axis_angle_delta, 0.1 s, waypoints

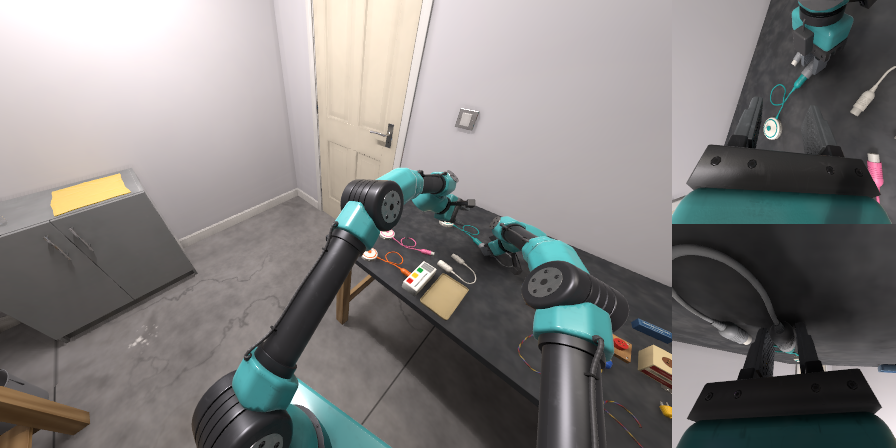R 914 -184 25, 44 28 -85, -74 65 -17, 29. L 869 -32 174, 50 -70 -51, -71 1 -71, 50. Camera 43 43 710, 66 38 -65, 50 -86 0

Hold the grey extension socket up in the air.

right position: 0.0 0.0 -0.1; rotation: -0.60 -0.32 -0.73 0.1; gripper: 0.0
left position: 0.0 0.0 0.0
